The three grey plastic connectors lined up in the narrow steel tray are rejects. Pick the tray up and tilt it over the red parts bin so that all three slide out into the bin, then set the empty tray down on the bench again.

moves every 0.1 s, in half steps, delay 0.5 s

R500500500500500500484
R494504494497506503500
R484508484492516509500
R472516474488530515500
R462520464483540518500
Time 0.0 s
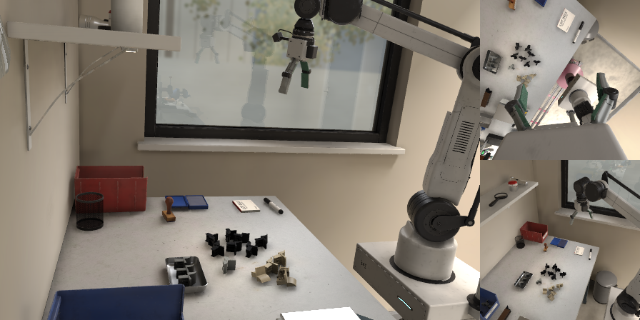C515 R545529583497599512554491584126e668499553

R453526457475550519500
R445530451469556521500
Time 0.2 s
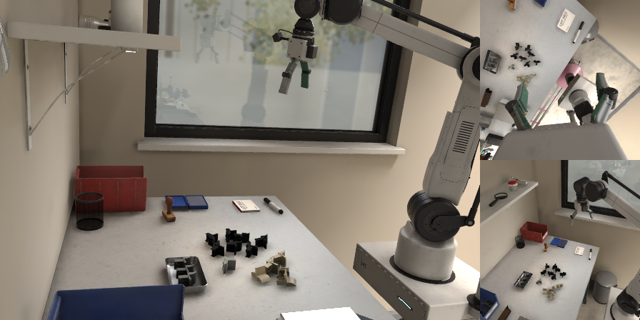C515 R544529583497599512555491583116e668499553

R442532448464560519500
R439534447461562516500
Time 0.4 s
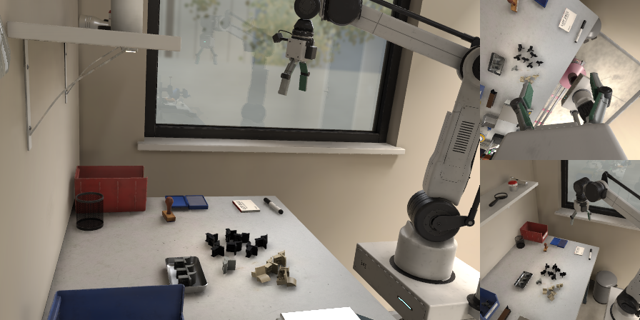C515 R542530581494599509561496579110e668499553

R441534446459562510500
R439536447456560507500
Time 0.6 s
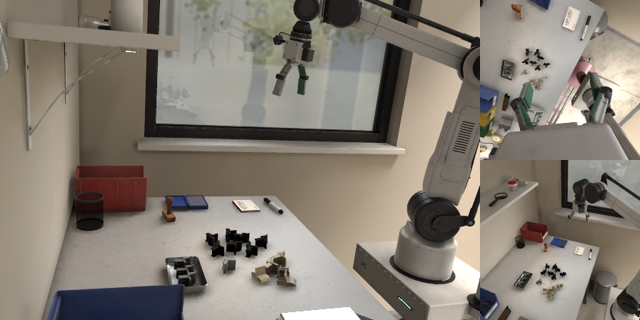C515 R539532577489599505571504570110e668499553

R442538448454558501500
R440538449453558497500
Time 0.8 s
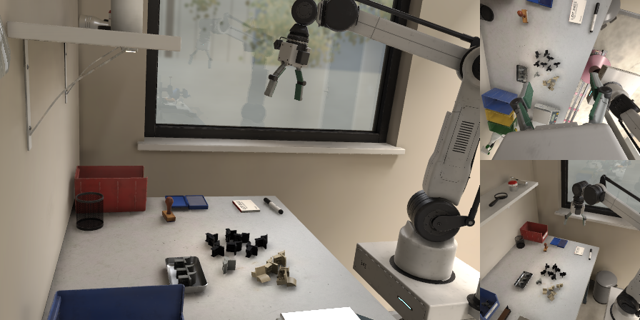C515 R534535573484599497582515555110e667499553

R441540451452558491500
R443540450453558486500
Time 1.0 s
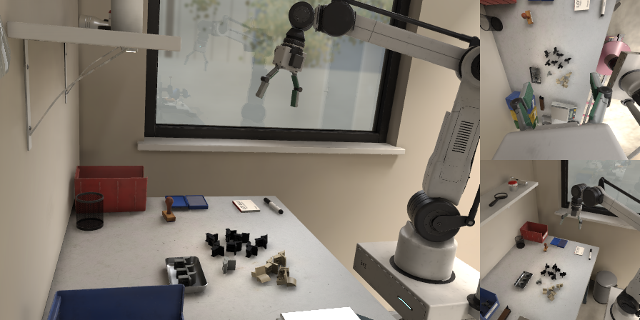C515 R528538568479597489590524536110e666499554

R445542451454556482500
R445544451454554478500
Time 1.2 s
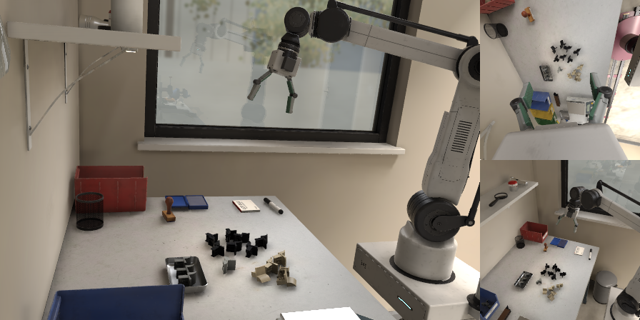C515 R523541564475595480595528516110e664499554

R445546451455552473500
R445546451457552468500
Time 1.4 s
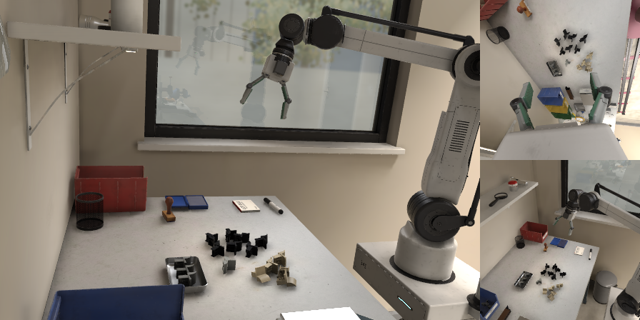C515 R518545559473592471596527496110e661499554

R446548453460552465500
R448550452461550460500
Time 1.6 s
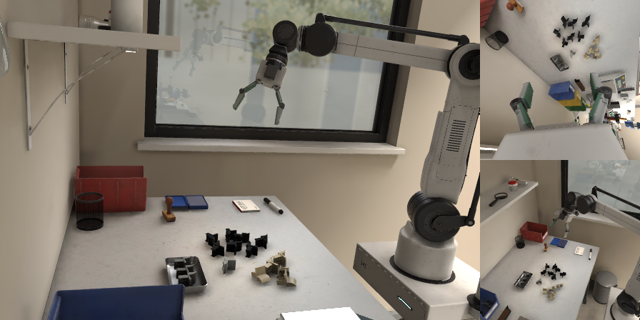C515 R513548555472589464595520476110e657499555

R448552454464550457500
R448554454467548454500
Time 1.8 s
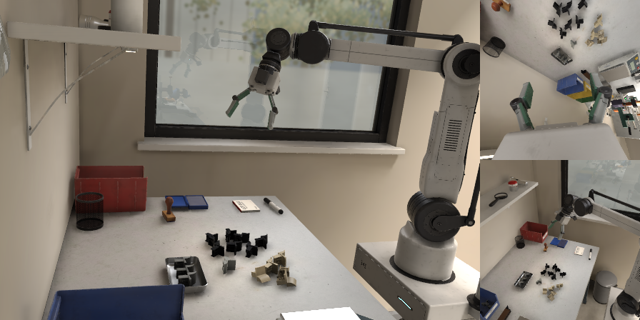C515 R509552551472586456591509459110e652499556

R451554456470548451500
R451556456474548450500
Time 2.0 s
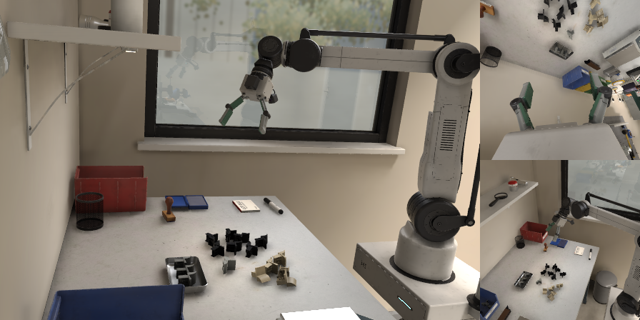C515 R504557547473583450583494445110e647499557

R453558457479548446500
R456562458483548444500
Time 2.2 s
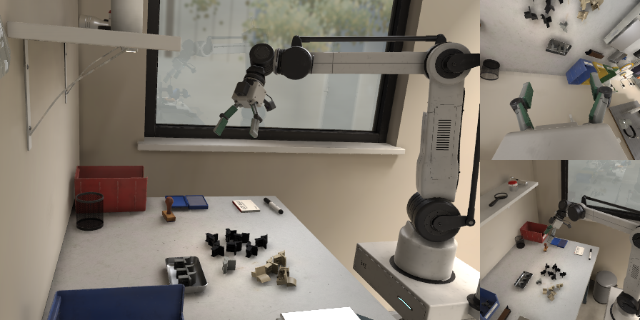C515 R499561543476580445573477435110e641500558

R456564458485546444500
R458566457489546443500
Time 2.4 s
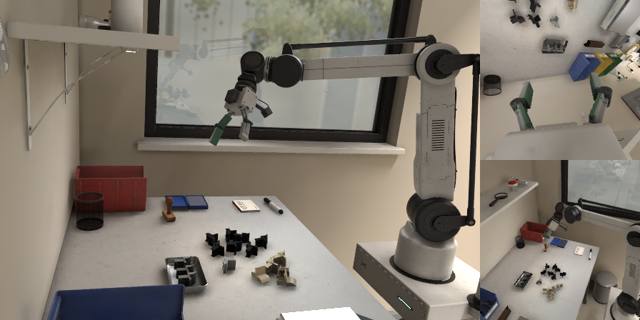C515 R495566539479578441558462428110e634501558

R461568460491548442500
R464570462493548443500
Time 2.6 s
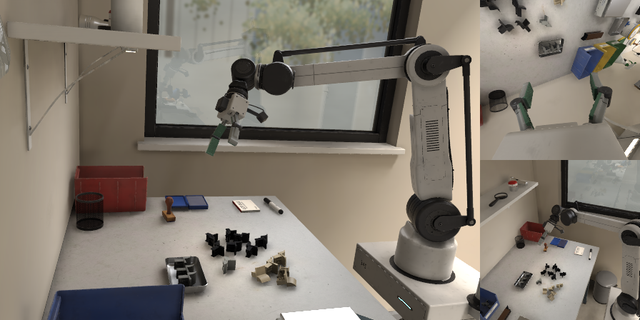C515 R491571535483577439541449424110e627502559

R466572463495548442500
R469572464497548442500
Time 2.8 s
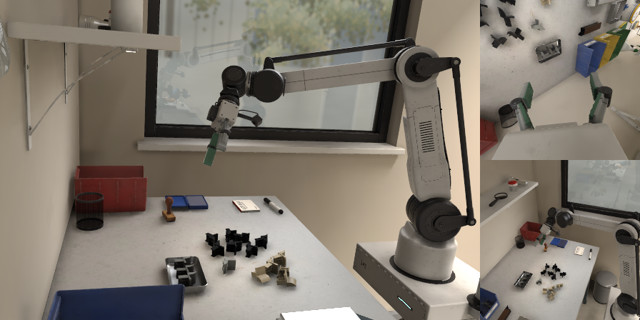C515 R487576531487577437520440423110e620504559

R471576464499548441500
R476576466501546442500
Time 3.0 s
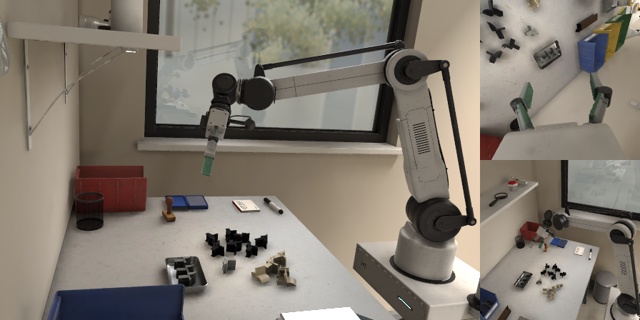C515 R484582528492577436499436423110e613507558

R479578469501546442500
R481580470504548444500
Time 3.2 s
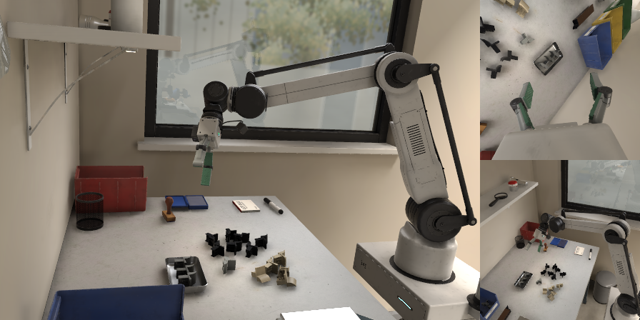C515 R481588524495577436477437426110e607510558

R486580471506548443500
R491580474508546444500
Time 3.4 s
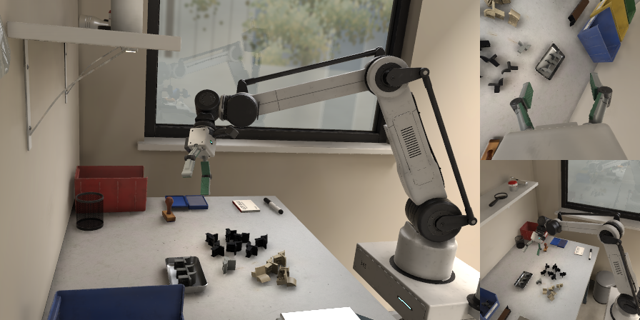C515 R478595521500577436456442431110e601513557

R495574479510542450500
R499568484510536456500
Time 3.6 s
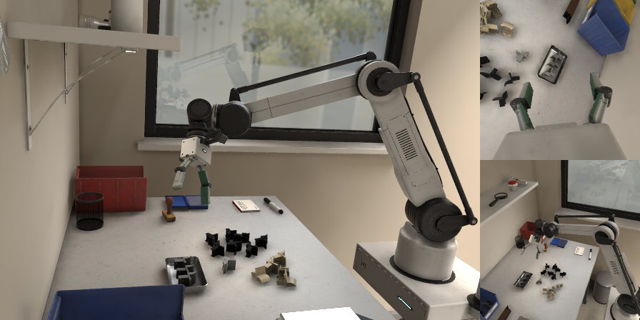C515 R476601518504577436438452438110e595517556

R500554487509530463500
R501544489507524472500
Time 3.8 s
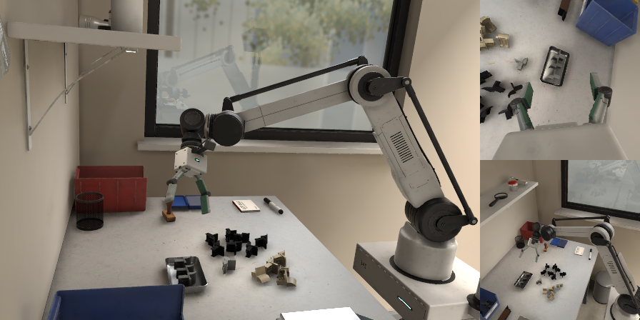C515 R475608516508576436422465448110e590520555

R500528494504516482500
hold
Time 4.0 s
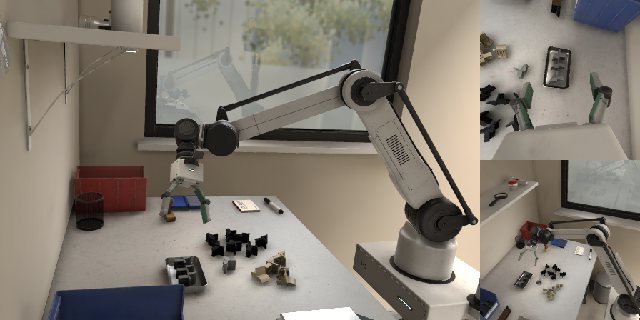C515 R474615514512577437411480458110e585524554

hold
hold
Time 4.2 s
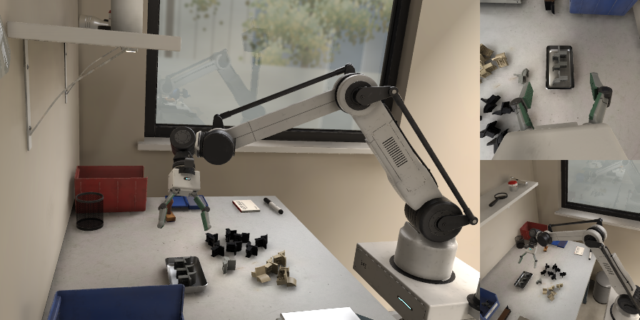C515 R474620512515577438406492467110e582527554

R502502499
R502516493
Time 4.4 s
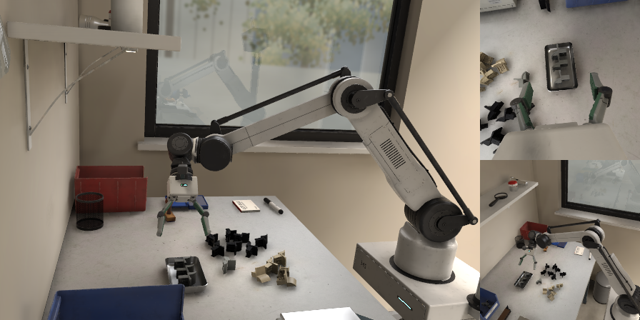C515 R474623512517577438404498472110e580528553

R503532484
R504550475
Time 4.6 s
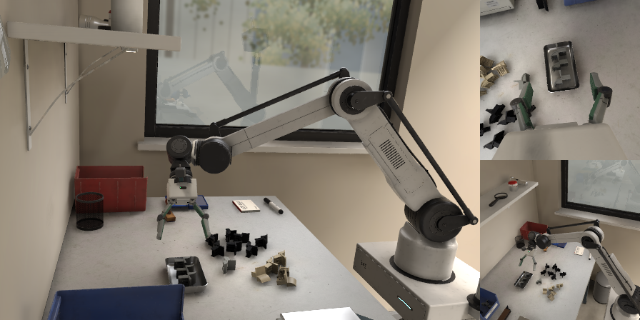C515 R474624512517577438404500473110e580528553

R505560471
R506562475
R503556478
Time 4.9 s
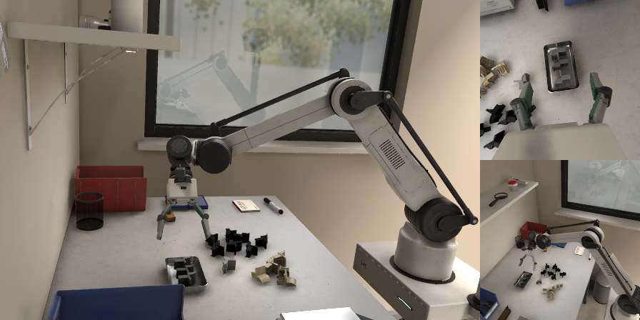C515 R474624511517577438404500473110e580529553

R503542484
R501530491
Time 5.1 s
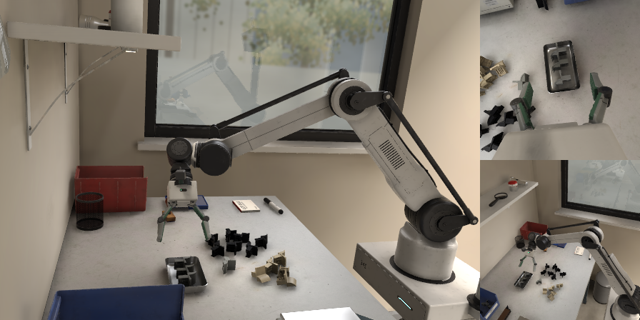C515 R475627510517577438404500473110e579530552

R501518496
hold
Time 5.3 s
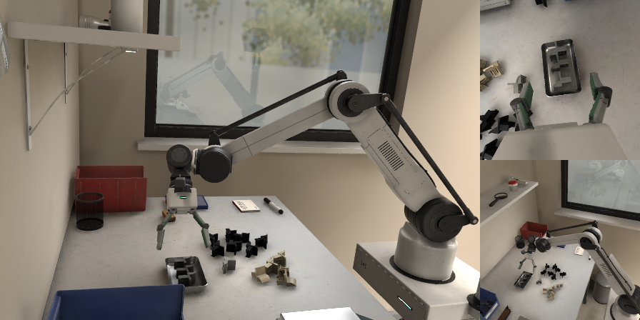C515 R475633507517577438404500473110e577532551

hold
R500500500500500500469
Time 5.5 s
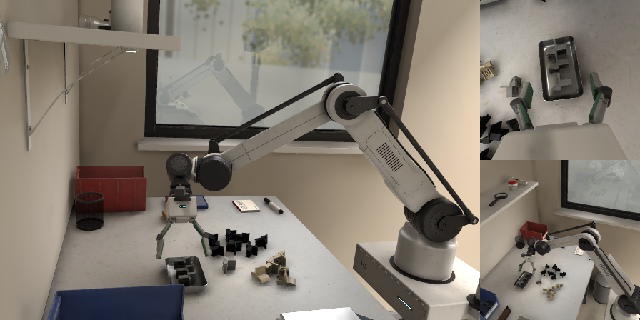C515 R475637506517577438404500473110e575533550

hold
hold
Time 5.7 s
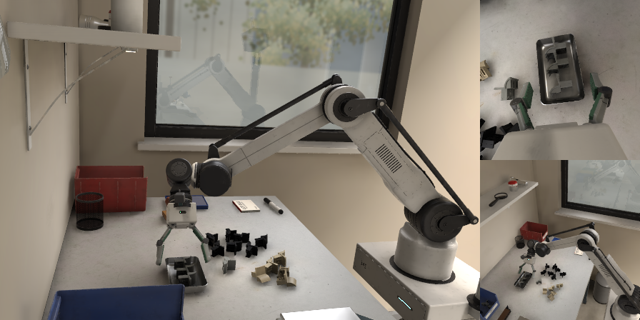C515 R476640505517577438404500473110e575534550

hold
hold
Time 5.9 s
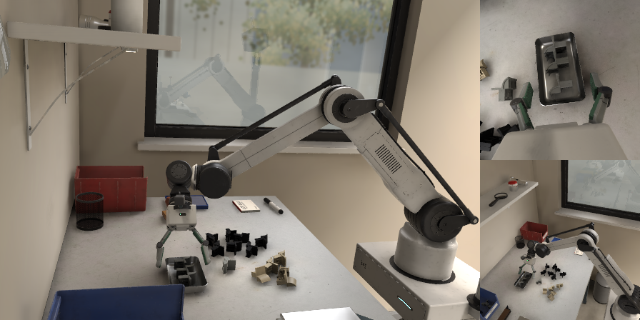C515 R476641505517577438404500473110e575534550

hold
hold
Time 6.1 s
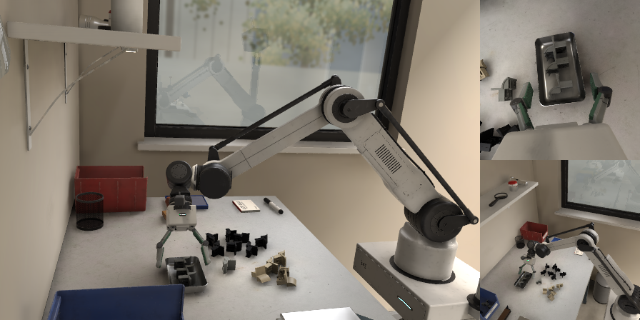C515 R476641505517577438404500473108e575534550

hold
hold
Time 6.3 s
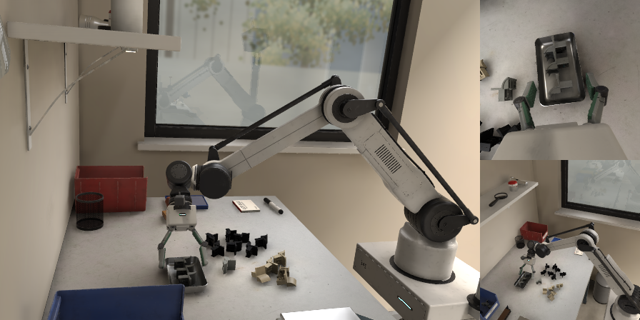C515 R476641505517577438404500473089e575534550

hold
R500486500
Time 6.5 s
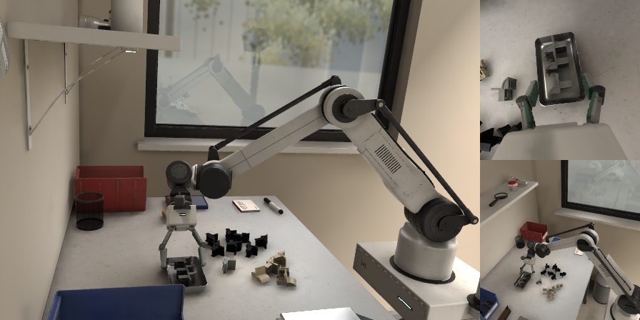C515 R476641505517577438404500473088e575534550

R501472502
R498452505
